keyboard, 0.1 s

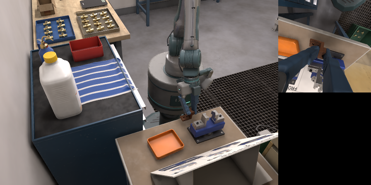R 227 773 678, 12 94 -32, 94 0 35, 17. Base. Camera 841, -2 69 72, 100 2 0

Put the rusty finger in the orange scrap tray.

> a10 r6 s12 e1 x17
